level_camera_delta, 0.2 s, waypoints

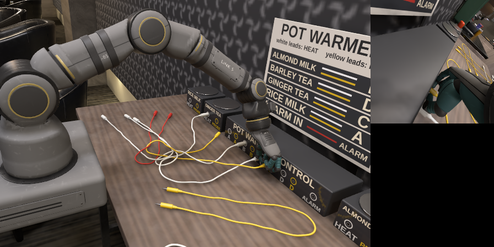R 244 458 671, 1 98 20, 42 17 -89, 7, tips 13 25 90, 15 52 91, 6 37 54. Base. Camera 1301, 2 45 90, 100 -5 0

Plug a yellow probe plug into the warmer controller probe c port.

R500500499500500500502t501498501i499503500m500499506
